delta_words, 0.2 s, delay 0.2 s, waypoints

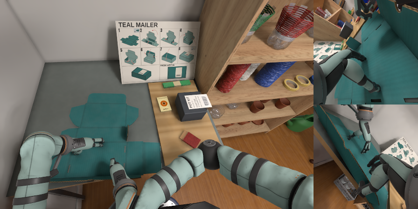R -71 604 102, -6 99 13, -38 -14 91, 30, tips 10 10 91, 13 69 91, 5 37 62. L -198 641 203, -4 99 14, -90 2 -43, 81, tips 12 9 102, 17 -84 106, 5 -88 106. Base. Camera 654, 9 82 56, 99 -11 0

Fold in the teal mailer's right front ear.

R right 30 down 9 near 5 tipnear 1 ccw 4 tipright 1 open 1t502500500i500499500m500500500 L left 1 down 8 ccw 1 close 12t501496501i500508502m501502501 B500500500
